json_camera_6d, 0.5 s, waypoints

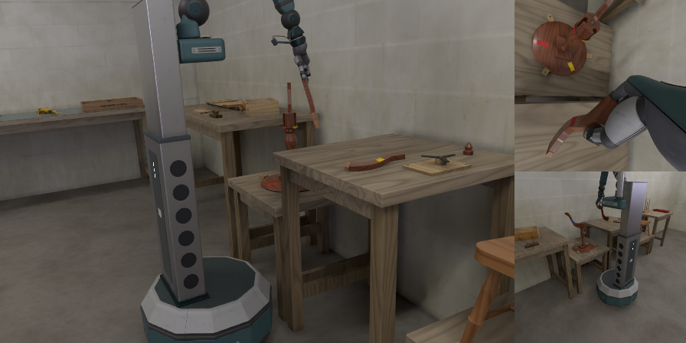R 195 -373 1653, 17 94 -29, 38 21 90, 13, tips 16 26 124, 16 64 125, 7 45 63. Base. Camera 1154, -6 -96 -26
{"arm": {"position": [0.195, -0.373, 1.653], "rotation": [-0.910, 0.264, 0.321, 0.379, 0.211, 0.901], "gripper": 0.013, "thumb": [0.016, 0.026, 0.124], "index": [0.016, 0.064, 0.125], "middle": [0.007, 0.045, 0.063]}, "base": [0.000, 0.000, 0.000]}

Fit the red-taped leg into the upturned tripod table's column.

{"arm": {"position": [0.146, -0.396, 1.708], "rotation": [-0.913, 0.355, -0.201, -0.074, 0.339, 0.938], "gripper": 0.000, "thumb": [0.017, 0.045, 0.118], "index": [0.019, 0.046, 0.118], "middle": [0.007, 0.045, 0.064]}, "base": [0.000, 0.000, 0.000]}
